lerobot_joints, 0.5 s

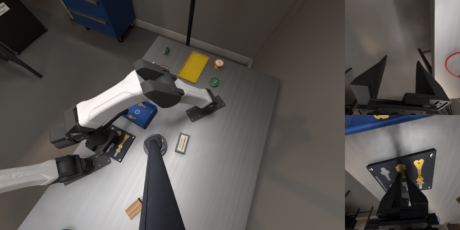R joints 84 44 66 65 85 -40, 121 141 25, -7 11 -99, -82 -57 -1, 15. L joints -91 24 79 78 87 9, 69 629 107, 5 -3 -100, -98 -18 -5, 75. Camera -110 -25 619, 32 -16 -93, -45 -89 0
{"right_j1.pos": 84.0, "right_j2.pos": 43.5, "right_j3.pos": 65.6, "right_j4.pos": 64.9, "right_j5.pos": 85.4, "right_j6.pos": -40.2, "right_grip.pos": 20, "left_j1.pos": -91.2, "left_j2.pos": 23.8, "left_j3.pos": 79.3, "left_j4.pos": 78.4, "left_j5.pos": 87.0, "left_j6.pos": 9.1, "left_grip.pos": 100}

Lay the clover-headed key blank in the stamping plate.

{"right_j1.pos": 82.6, "right_j2.pos": 43.2, "right_j3.pos": 57.9, "right_j4.pos": 73.6, "right_j5.pos": 84.5, "right_j6.pos": -35.0, "right_grip.pos": 9, "left_j1.pos": -91.2, "left_j2.pos": 23.8, "left_j3.pos": 79.3, "left_j4.pos": 78.4, "left_j5.pos": 87.0, "left_j6.pos": 9.1, "left_grip.pos": 100}
